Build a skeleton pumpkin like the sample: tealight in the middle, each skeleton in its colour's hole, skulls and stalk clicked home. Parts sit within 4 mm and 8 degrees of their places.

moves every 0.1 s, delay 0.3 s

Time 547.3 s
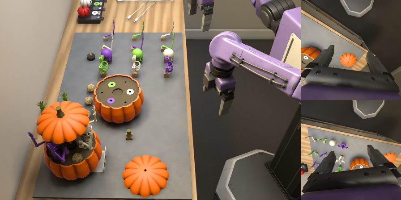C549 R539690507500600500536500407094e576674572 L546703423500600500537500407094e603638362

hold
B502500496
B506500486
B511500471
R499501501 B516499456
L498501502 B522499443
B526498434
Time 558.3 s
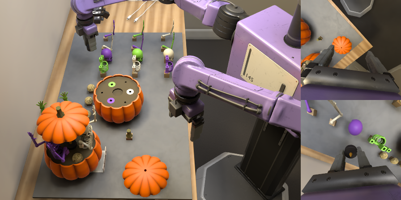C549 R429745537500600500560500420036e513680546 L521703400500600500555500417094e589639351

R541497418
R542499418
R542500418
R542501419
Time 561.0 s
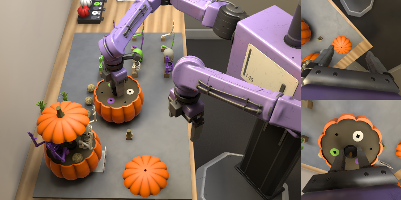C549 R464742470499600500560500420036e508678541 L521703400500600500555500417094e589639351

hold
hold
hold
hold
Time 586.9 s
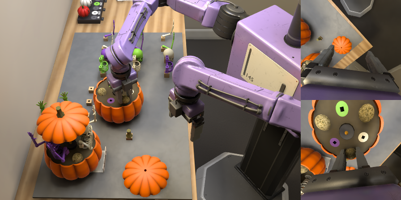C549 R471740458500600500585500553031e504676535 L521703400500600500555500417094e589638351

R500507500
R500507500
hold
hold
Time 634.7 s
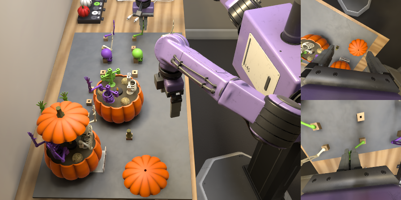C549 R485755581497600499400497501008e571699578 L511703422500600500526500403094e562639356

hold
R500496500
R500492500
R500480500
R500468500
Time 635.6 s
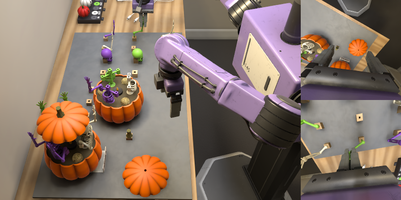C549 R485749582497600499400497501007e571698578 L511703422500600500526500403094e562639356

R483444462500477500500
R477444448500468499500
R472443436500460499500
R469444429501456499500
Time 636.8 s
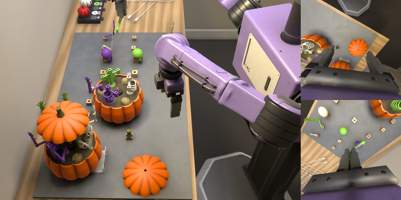C549 R467705539500600499441499420007e543668569 L511703422500600500526500403094e562639356

R467500426500453501500e458493446
R467501426500453501500e461499443
R469502430500456501500e464503442
R472504436500460501500e469505443
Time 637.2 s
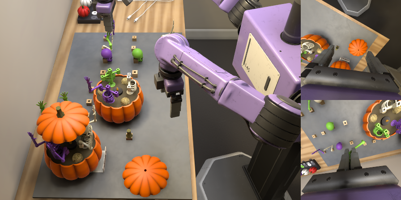C549 R456704515501600500487500401007e529660555 L511703422500600500526500403094e562639356

R478509451499469501500
R484515466499478501500
R491518482
R495516493500494501500
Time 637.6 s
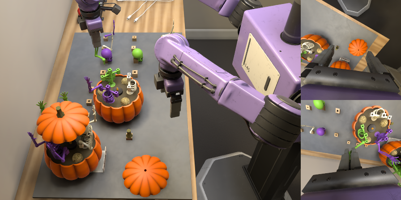C549 R446705491501600501540500408007e517659537 L511703422500600500526500403094e562639356

R498510499500498501500
hold
R500502500
hold
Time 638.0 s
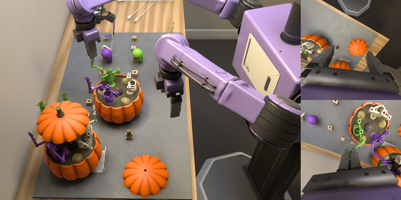C549 R443710484501600500553500415007e513662529 L511703422500600500526500403094e562639356

hold
hold
hold
R500500500
R500502499
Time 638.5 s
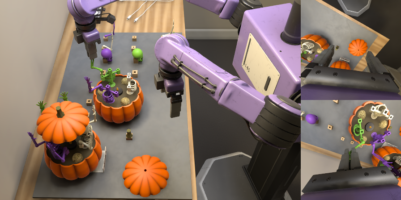C549 R443711484500600500553500415007e513662529 L511703422500600500526500403094e562639356

R500504499
R500506500
R500506500
R500506500
R501506500
R501507500
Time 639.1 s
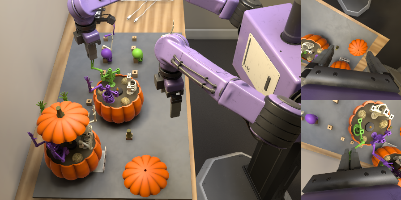C549 R443712484500600500553500415007e513663529 L511703422500600500526500403094e562639356

R500507500
R500507500
R500507500
R500507500
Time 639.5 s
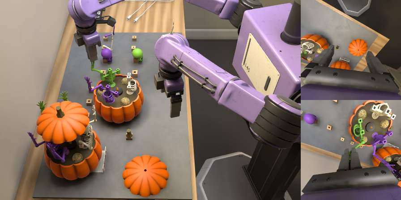C549 R443714484500600500553500415007e513663530 L511703422500600500526500403094e562639356

R500507500
R500505500
hold
R500502500
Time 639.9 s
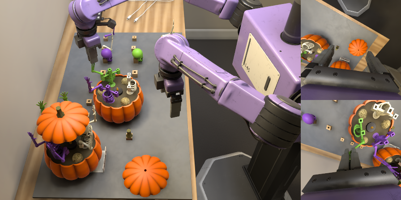C549 R443716484500600500553500415007e513664530 L511703422500600500526500403094e562639356

hold
hold
R500502500500500500519
hold
R500500500
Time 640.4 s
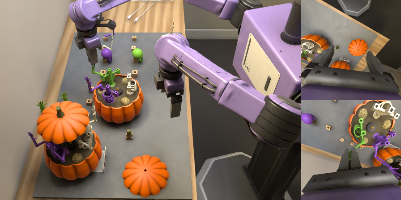C549 R443717484500600500553500415007e513665530 L511703422500600500526500403094e562639356

hold
R501497500
R501495500
R500488500
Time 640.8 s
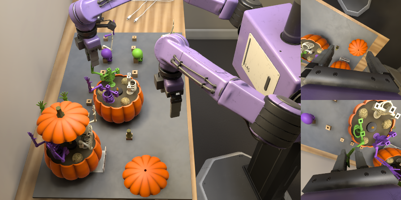C549 R443718484500600500553500415026e513665530 L511703422500600500526500403094e562639356

R500477500e501494497
R500467500e501490495
R501460500e501487493
R501462500
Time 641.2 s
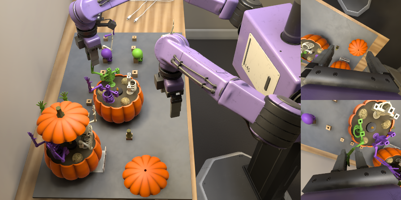C549 R443716484500600500553500415026e513664530 L511703422500600500526500403094e562639356

R501472501500499500500
R501482507500497500500
R501492518501493500500
R503499534501487500500
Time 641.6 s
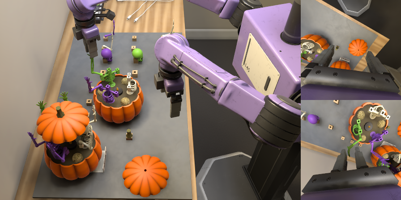C549 R443705484500600500553500415026e513661529 L511703422500600500526500403094e562639356

R505505550501481500500
R507513564500476500500e515516546
R508523573500473500500e519524551
R508535577501471500500
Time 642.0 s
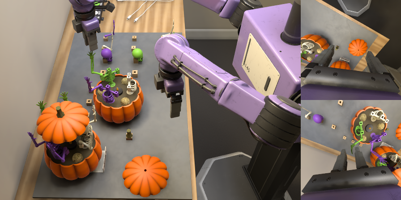C549 R443701488500600501558501419026e514659531 L511703422500600500526500403094e562639356

R508544579501470501500
R508550579501470501500
R509552579501469501500
R509553579501469501500
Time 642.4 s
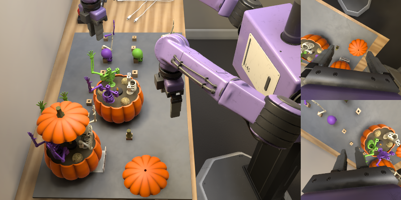C549 R445707509499600500578501437026e520665546 L511703422500600500526500403094e562639356

R509553578501470501500
R508549572501472501500e522521523
R507543563501476501500e518518517
R506532548501481501500e512514512
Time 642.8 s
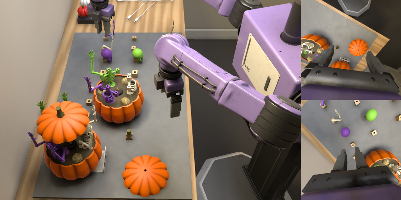C549 R447721531498600501592502462026e528674559 L511703422500600500526500403094e562639356

R504521531501487500500
R502511517
hold
hold
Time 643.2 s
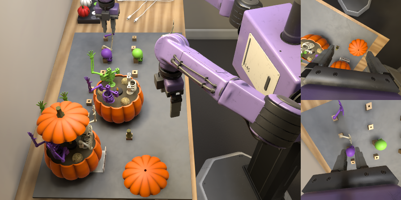C549 R450737554497600500600503493026e535680565 L511703422500600500526500403094e562639356

R500500501
hold
hold
hold
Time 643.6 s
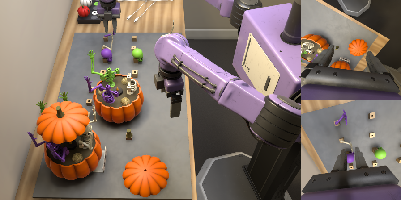C549 R450740559498600501600502499026e535681565 L511703422500600500526500403094e562639356

R501503499
R501507499
R501517499
R500526500
R500534500
R500536500
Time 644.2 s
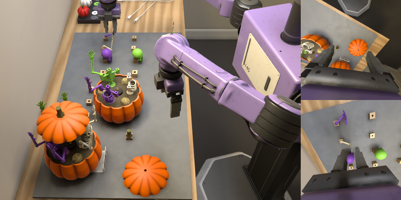C549 R450741559498600501600502499026e535681566 L511703422500600500526500403094e562639356

R500530500
R500520500
R501511500
hold
